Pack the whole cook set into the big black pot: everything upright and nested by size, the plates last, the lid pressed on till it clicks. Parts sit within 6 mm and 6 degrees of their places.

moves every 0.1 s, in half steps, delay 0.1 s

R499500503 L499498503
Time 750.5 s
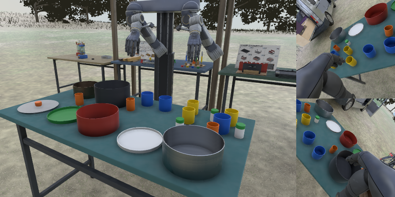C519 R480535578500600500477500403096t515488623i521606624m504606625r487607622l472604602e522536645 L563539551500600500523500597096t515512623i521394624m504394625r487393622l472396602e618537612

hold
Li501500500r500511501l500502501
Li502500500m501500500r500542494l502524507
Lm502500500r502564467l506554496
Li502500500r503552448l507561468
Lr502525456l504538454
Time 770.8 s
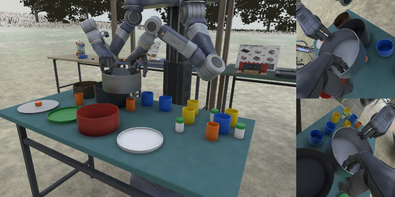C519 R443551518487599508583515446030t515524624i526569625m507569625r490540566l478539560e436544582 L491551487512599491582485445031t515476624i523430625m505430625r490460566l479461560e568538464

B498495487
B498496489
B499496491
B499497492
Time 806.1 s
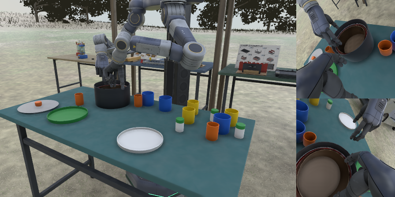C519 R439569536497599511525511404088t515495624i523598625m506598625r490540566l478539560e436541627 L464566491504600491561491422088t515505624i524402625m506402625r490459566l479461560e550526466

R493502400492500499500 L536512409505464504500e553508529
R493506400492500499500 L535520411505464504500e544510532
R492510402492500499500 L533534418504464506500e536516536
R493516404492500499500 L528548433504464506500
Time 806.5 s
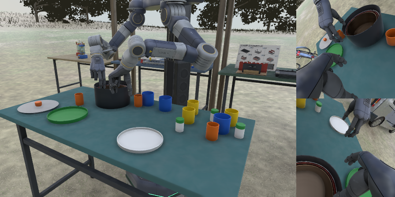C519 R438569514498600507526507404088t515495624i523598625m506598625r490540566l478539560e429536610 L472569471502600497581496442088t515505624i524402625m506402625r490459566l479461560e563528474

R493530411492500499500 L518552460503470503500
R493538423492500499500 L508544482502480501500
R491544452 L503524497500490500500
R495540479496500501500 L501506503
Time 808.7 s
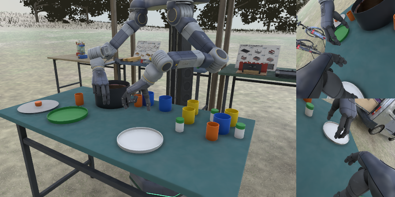C519 R452580484500600500534500406088t515495624i523598625m506598625r490540566l478539560e440532585 L494580457501600500595499470088t515505624i524402625m506402625r490459566l479461560e585533487

B450524569
B448525572
L497498505 B448524571
B451523567
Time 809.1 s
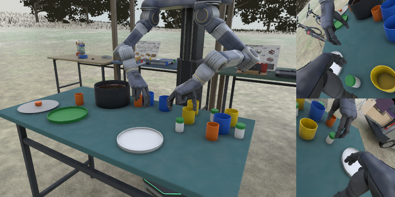C519 R499580473500600500553500415088t515495624i523598625m506598625r490540566l478539560e464532570 L545581456500600500600500490088t515505624i524402625m506402625r490459566l479461560e627533503

B457520560
B464517551
B473514539
B483509525
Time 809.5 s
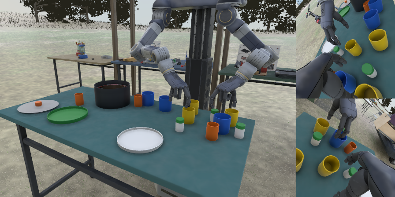C519 R540580473499600500568500426088t515495624i523598625m506598625r490540566l478539560e488532561 L590580465500600500600500509088t515505624i524402625m506402625r490459566l479461560e660533525

B493504511
hold
hold
hold
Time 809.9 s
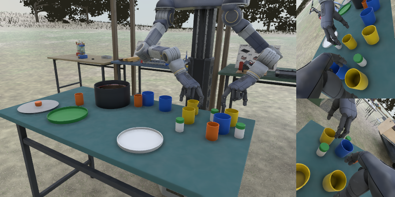C519 R550580474500600500571500430088t515495624i523598625m506598625r490540566l478539560e495532559 L600580468500600500599500514088t515505624i524402625m506402625r490459566l479461560e668533532

hold
hold
hold
hold
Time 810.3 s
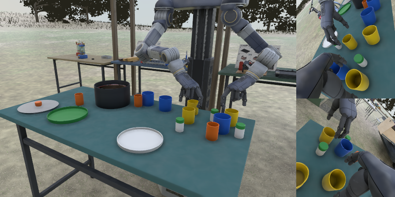C519 R550580473500600500571500430088t515495624i523598625m506598625r490540566l478539560e495532559 L600580468500600500599500513088t515505624i524402625m506402625r490459566l479461560e668533532

hold
hold
R497516505500498500500t500503500i500497500m500497500
R494534508t500511500i500488500m500488500
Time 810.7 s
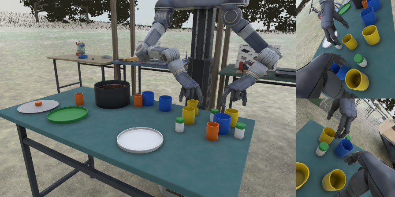C519 R550580473500600500571500430088t515495624i523598625m506598625r490540566l478539560e495532559 L599580467500600500599500513088t515505624i524402625m506402625r490459566l479461560e668533532

R495540507t500511500
R498536504t500511500i500489500m500488500
R500524503t500511500i500489500m500488500
Rt500511500i500489500m500489500
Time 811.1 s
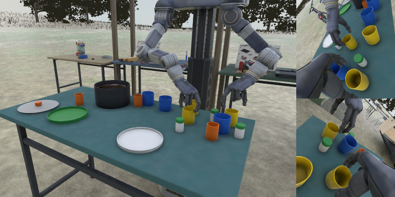C519 R549588474500600500572500430065t515507625i523586625m506586625r490540566l478539560e496535561 L599580467500600500599500513088t515505624i524402625m506402625r490459566l479461560e668533532

Rt500509500i500495500m500495500
R498494504t500503500i500500499m500499500
R498478504t501510499i500497499m500497498r500501498l500500498
R498456504t501517498i499493499m500493498r500500497l501500497
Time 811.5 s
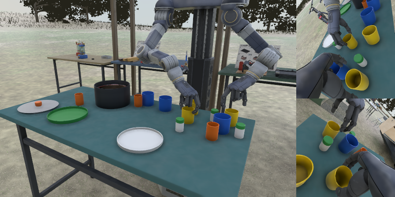C519 R549589474500600500572500430055t515510625i524581626m506580626r490540566l478539560e496535561 L599580467500600500599500513088t515505624i524402625m506402625r490459566l479461560e668533532

R494432511m500492498
R486418523t501518497i499490499m500489498r500500497l501501497e470484505
R474422543r500500497e460492521
R464436560l501500498
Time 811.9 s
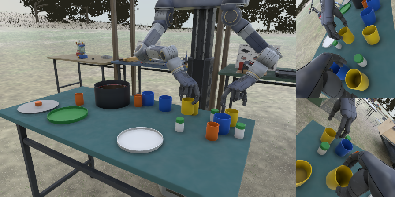C519 R548576476500600500571500430053t515512625i524581625m506580625r490540563l479539557e492533562 L599580467500600500599500513088t515505624i524402625m506402625r490459566l479461560e668533532

R456456572t501518498r500500497l500500498
R451474581
R450490586r500501497l500500498
R450498586e485528584
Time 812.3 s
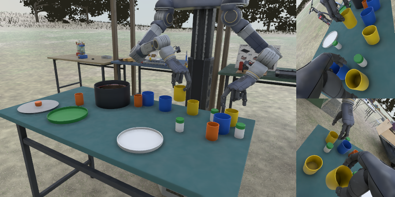C519 R539566491500600499571500430053t515512624i524580625m506579625r490540559l479540554e485536574 L599580467500600500599500513088t515505624i524402625m506402625r490459566l479461560e668534532

R451502584l500501498e494526585
R453506580r499501498e502526582
R463510564
R475510545
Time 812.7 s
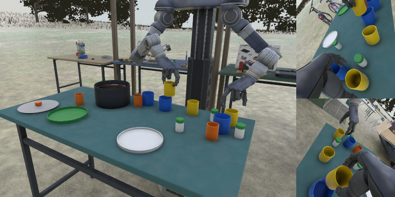C519 R528566508500600499571500430053t515512624i524580625m506579625r490541557l479541552e483543593 L599580468500600500599500513088t515505624i524402625m506402625r490459566l479461560e668533532

R488508523r500502499l500501499
hold
hold
hold
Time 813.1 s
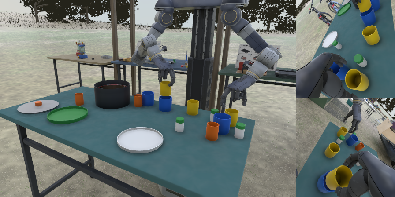C519 R525567514500600500572500430053t515512624i524580625m506579625r490543556l478542551e485545599 L599580468500600500599500513088t515505624i524402625m506402625r490459566l479461560e668533532

R500518500
R502538499500500503500
R500556500
R500566500
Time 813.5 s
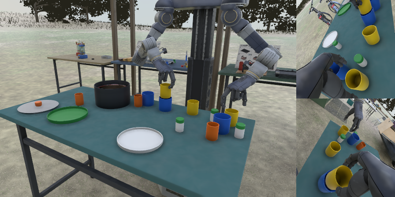C519 R525572514499600500572501430053t515512624i524580625m506579625r490543556l478542551e487546600 L599580467500600500599500513088t515505624i524402625m506402625r490459566l479461560e668533532

R500558503
R500542503
R500522503
hold
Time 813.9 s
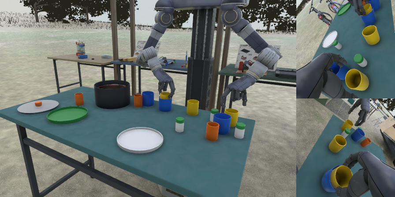C519 R525584514499600500572501430053t515512624i524580625m506579625r490543556l478542551e492549603 L599580467500600500599500513088t515505624i524402625m506402625r490459566l479461560e668533532

hold
Rt500510500i499496500m500495500 L498516504500498500500t500491500i500509500m500508500
Rt500501500i500500501m500499500 L497532508t500487500i500512500m500512500
Rt500499500i500502500m500502500 L498538507t500488500i500512500m500512500
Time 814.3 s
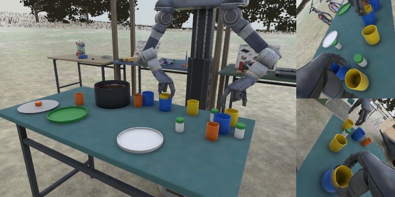C519 R525585513499600500572501430053t515511624i524580625m506579625r490543556l478542551e493550604 L599582468500600500599500514085t515503624i524404625m506403625r490459566l479461560e667534532

Rt500498500i500503500m500503500 L500536503t500488500i500512500m500512500
Rt500497500i500504499m500504500 L500522503t500488500i500511500m500512500
R500498503t500493500i500508500m500509501r500499502l500499501 Lt500496500i500502500m500502500r500500499l500500499
R501482502t500486499i500514500m500520500r500496504l501497503 Lt500491499i500503499m500502499r500500497l501500498
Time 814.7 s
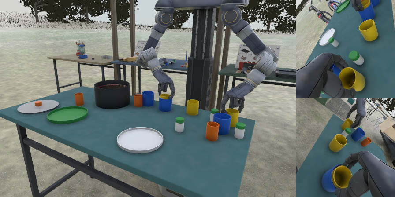C519 R525585514499600500572501430059t515508625i524583625m506581625r490543556l478542551e493550604 L599589468500600500599500514055t515489624i524419626m506419626r490459566l479461560e665537534

R507466499t500488500m500522500r500499505l500499504 L501496502t501483498i499505499m500505498l501500497
R529472491t500493500i500508500m500511500r500499503l500499503 L498474501t501483498i499507499m500507498r500500497
R557488483m500501500r500501505l501500506e493492464 L498448501t501482498i499510499m500510498r500500497l501500497
R581498475499498498500m500496500e499492450 L497422500i499511499
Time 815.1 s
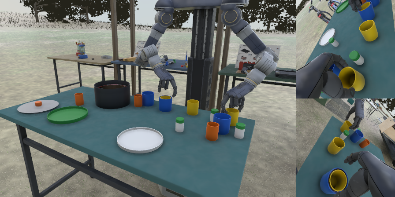C519 R527580512499600500572501430090t515495624i524597625m506602625r490541560l478540554e491549601 L599587468500600500599500514054t515487624i524418625m506418625r490460563l479461557e666536534

R596500468e506492437 L493406495r500500497l501500498
R599498465499500498500r500500502e511492430 L478416477l500500498
R596498468e517490430 L456440458r500499497l500500498
R580500473r500499501e516488442 L439468442
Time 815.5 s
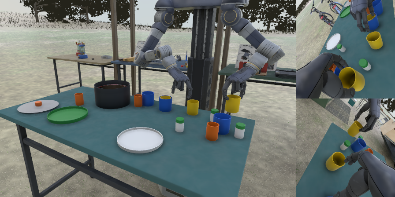C519 R547580506499600500572501431088t515495624i524598625m506599625r490541564l479539559e492547588 L597569466500600500599500514053t515487624i524419625m506419625r490460560l479461555e669530527

R555500481500500497500r500499501 L433490434r500499497l500499498
R528498492 L443506446e462484435
R508498501 L459510464
L480506483r500499499l500499499
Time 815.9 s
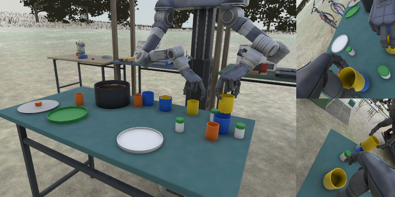C519 R560580501500600501572501431088t515495624i524598625m506599625r490540566l479540559e494545578 L584566452500600501599500514053t515487624i524419625m506419625r490459557l479460552e661525509

hold
hold
hold
hold
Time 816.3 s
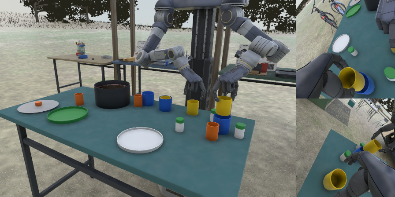C519 R560580501500600501572500431088t515495624i524598625m506599625r490540566l479540559e495545578 L581567450500600500599500514053t515487624i524419625m506419625r490458556l478459551e659525507

hold
L500518506
L501538510
R500498503 L501556507
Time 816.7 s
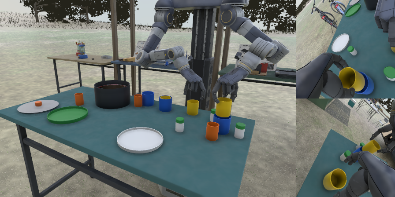C519 R560580501500600501572500431088t515495624i524598625m506599625r490540566l479540559e495545578 L581570450500600500599500514053t515487624i524419625m506419625r490458556l478459551e659526507

L500566503
L500558503e489518509
L500542503e492510507
L500522503e494506502
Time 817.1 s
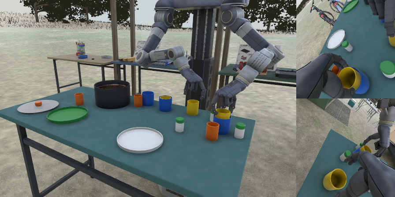C519 R560580501500600501572500431088t515495624i524598625m506599625r490540566l479540559e495545578 L581583451500600500599500514053t515487624i524419625m506419625r490458556l478459551e657531511

Le497502500
hold
hold
R498516501498502501500t500504500i500496500m500495500 Lt501486499i499507500m500506500r500499500l500499500
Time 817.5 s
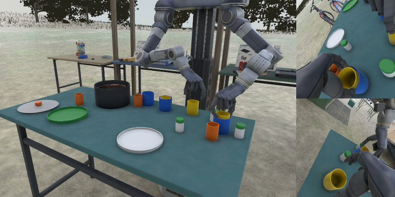C519 R560580501500600501572500431088t515495624i524598625m506599625r490540566l479540559e495545578 L581585451500600500599500514053t515488624i524420625m506419625r490458556l478459551e656532511

R497534500t500512500i500488500m500488500 Lt500495500i500502500m500502500
R497542500i500488500m500488500 Lt500501500i500499500m500499500r500501500l500501500
R498538501t500511500i500489500m500488500 Lt500502500i500498500m500498500r500501500l500501500
R498522504t500510500i500488500m500488500 Lt500503500i500497500m500497500
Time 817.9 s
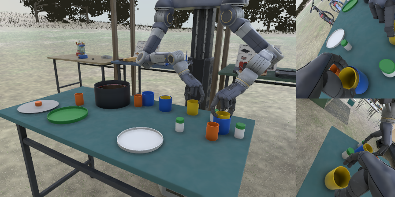C519 R560587500500600500572500430066t515506625i524586625m506587625r490540566l479540559e496546580 L581585451500600500599500514056t515490625i524418625m506418625r490458556l478459551e656532511

Rt500511500i500490500m500490500 L500496503t500504500i500496500m500495500
Rt500503500i500495500m500499500 L500480503t500509500i500490500m500488501r500500503l501501503
R498494501t500505500i499499500m500499500 L496466498r500501504
R497474503t501512499i499496499m500496499r500500497l500500498 L482472482500502500500t500505500m500495500r500501508l501501506
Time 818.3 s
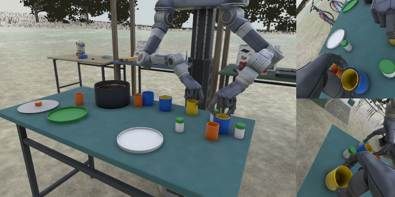C519 R560589501500600500572500430055t515510625i524579626m506581625r490540566l479540559e497547581 L581582451500600500599500514071t515496625i524411625m506410625r490459558l478460553e656531511

R495450507t501518498i499493499m500492498 L464488465500506500500
R481428514r500500497l501500497 L449498447500512500500
R461418523t501518498i499490499m500490498r500500497 L441500437500514500500r500500502l500500502e432466427
R441426535r500500497l501500498e468492527 L449500447497512500500l500500502e435468440
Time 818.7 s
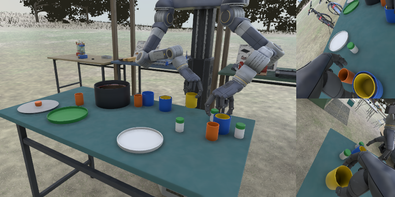C519 R557577502500600500572500430053t515512625i524580625m506580625r490540563l479540557e495546580 L573580441500600501600500508077t515499625i524408625m506408625r490459565l479461558e650527501

R424444547500500500500r500500497l500500498e469498547 L463502463497510500500
R414462556i499490499r500500497l500500498e477506565 L481502484
R411478559e486510573
R409488560r500501497l500501498e494510576
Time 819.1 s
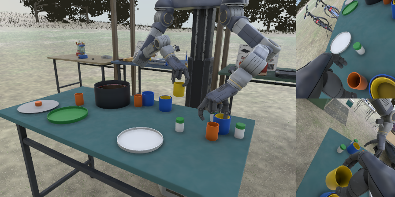C519 R540566512500600499571499430053t515512625i524579625m506580625r491540559l479540554e489546590 L566581434500600500600500502077t515499625i524407625m506408625r490460565l478461559e639522492

R408496558e501510575
R406500557e505506570
R405502555r499501499l500501498e506504566
R406504557e507500557
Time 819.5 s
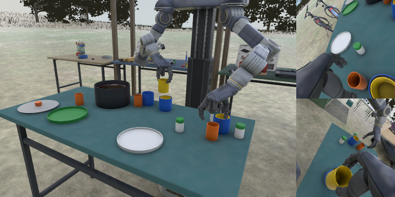C519 R520565524500600499571499430053t515511625i524579625m506580625r491541557l479541552e490548607 L566581434500600500600500502077t515499625i524407625m506408625r490460565l478461560e639522492

R412506554e506498550
R427508544r500502499e503496537
R448510532e501496526
R473508518e498498513
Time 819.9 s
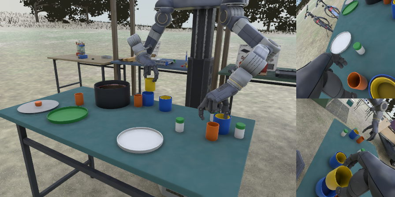C519 R502567534500600499571499430053t515511625i524579625m506580625r490542556l478541551e492548618 L566581434500600500600500502077t515499625i524407625m506408625r490460565l478461560e639522492

R492502507500500500500
hold
hold
hold
hold
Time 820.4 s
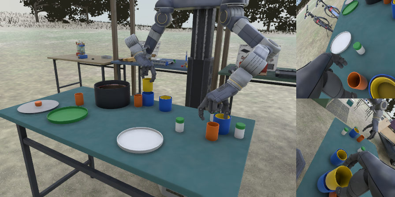C519 R500567535500600499572499430053t515511625i524579625m506580625r490543556l478541551e492548620 L566581434500600500600500502077t515499625i524407625m506408625r490460565l478461560e639522492

R501500502
hold
R503500503
R503500503
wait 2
R502516499
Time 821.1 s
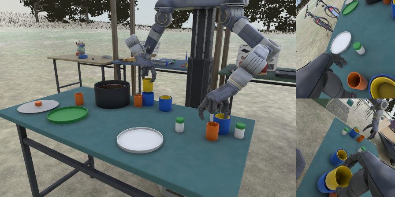C519 R501568535500600499571499430053t515511625i524579625m506580625r490543556l478541551e492548620 L566581434500600500600500502077t515499625i524407625m506408625r490460565l478461560e639522492

R500538497
R500556497
R500564500
R500558503
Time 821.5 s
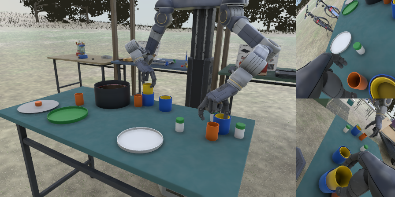C519 R501577534500600499572499430053t515511625i524579625m506580625r490543556l478541551e496550620 L566581434500600500600500502077t515499625i524407625m506408625r490460565l478461560e639522492

R500542503
R500520503
R501506502
hold
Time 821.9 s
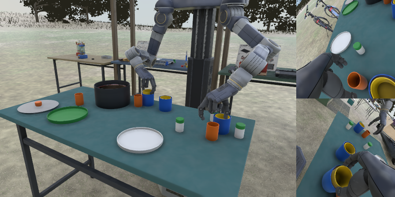C519 R500585534500600499572499430053t515511625i524579625m506580625r490543556l478541551e502552621 L566581434500600500600500502077t515499625i524407625m506408625r490460565l478461560e639522492

hold
Rt500514499i500493500m500493499 L504516505t500497500i500505500m500504500
R500498503500502500500t500505500i500498500m500498500 L507532508501502502500t500489500i500512500m500512500
Rt500499500i500501500m500501500 L504540507i500512500m500512500
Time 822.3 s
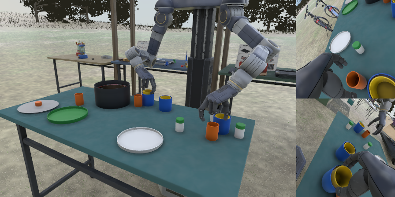C519 R500585534500600499571499430054t515511625i524579626m506580625r490543556l478541551e502552621 L567584434500600500600500502073t515498625i524410625m506410625r490460565l478461560e639523493

R500500503500500500500t500498500i500502500m500502500 L501536504t500490500i500512500m500512500
R500500503500498500500t500497500i500503500m500503500 L501522502t500490500i500512500m500512500
R500496503t500496500i500504500m500504500 Lt500490500i500510500m500510500
R503482503t500491500i499511500m500512500r500498504l500500503 Lt500490500i500505500m500505500
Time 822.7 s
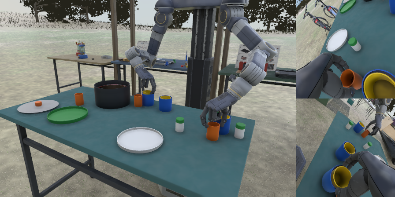C519 R500585534500600499572499430059t515508625i524582626m506582625r490543556l478541551e502552621 L567590435500600501600500501044t515485625i524426625m506426625r490460565l478461560e636526494

R498468501t500493500m500509500l500499503 L500494503t501498500i500501500m500500499
R485474495500504500500r500498507l501498506 L500474503t501492498i499504499m500503498r500500498l500500498
R468488488500512500500r500500504l500499503 L501448502t501486497i499508498m500507498r500500497l501500497
R454498484500522500500r500500504 L501420502t501484497m500508498e524470488
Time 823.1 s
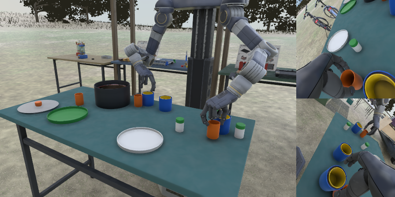C519 R498580533500600499570500428076t515501625i523592626m506592625r490541562l479540555e499551620 L567586435500600500600500501042t515484625i524427626m506426625r490460565l478461559e637525494

R449500481500528500500l500500502 L502404506t501482497i499510498m500510498r500500497l501499497e528462487
R453504482500528500500t500501500r500500502 L513416518r500500497e533474498
R463506487501524502500r500500502 L527440532l500500498e541490514
R482504494l500500502 L548468553500500500500r499500497l500500498e558508537
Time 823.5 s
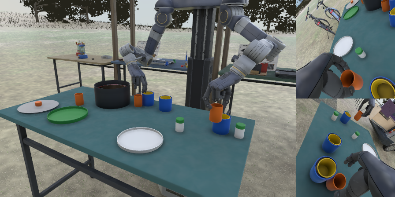C519 R488580529500600500555500416076t515501625i523592626m506592625r490541565l478540558e495550619 L569569437500600500600500501041t515484624i524428625m506428625r491460561l479460555e644519492

R494500500498504501500r500499501 L562490568e565520555
L555506561r500499497l500499498
Rl501499501 L538512544
L518510524
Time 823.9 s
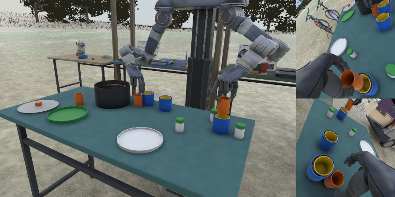C519 R486581529500600500551500414076t515501625i523592626m506592625r490540566l478540559e495550618 L581567449499600500600501502041t515484624i524428625m506428625r490459558l479459553e656523503

Lr499499499l500499498
L500500500
R501500502
Lr500498499
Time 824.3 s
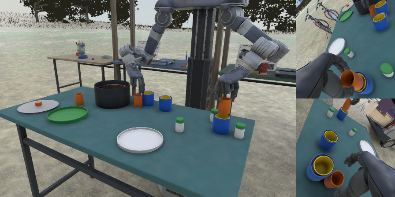C519 R486581528500600500551500414076t515501625i523592626m506592625r490540566l479539560e495550618 L582568451500600500600500501041t515484624i524428625m506428625r490458557l478458551e658524506

hold
hold
R503498503 L503500503
hold
hold
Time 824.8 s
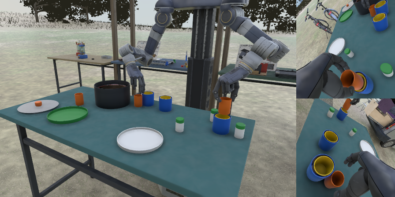C519 R486581528500600500551500414076t515501625i523592626m506592625r490540566l479539560e495550618 L582568451500600500600500501041t515484624i524428625m506428625r490457556l478458551e658524506

hold
L496514501
L490534501
L490552501
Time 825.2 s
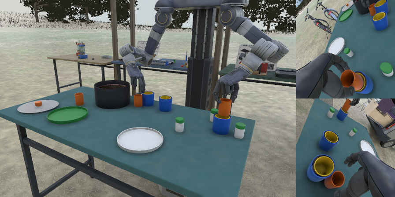C519 R487581529500600500551500414076t515501625i523592626m506592625r490540566l479539560e496550618 L582571451500600500600500501041t515484624i524428625m506428625r490457556l478458551e658525506

L497562500e487518506
L501556502
L503540503
L500520503
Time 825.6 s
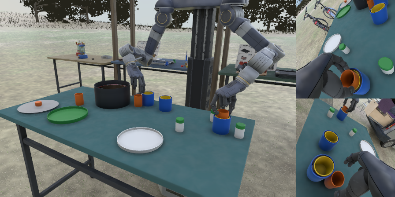C519 R486581528500600500551500414076t515501625i523592626m506592625r490540566l479539560e496550618 L581583450500600500600500501041t515484624i524428625m506428625r490457556l478458551e655529507

R500500503
hold
hold
hold
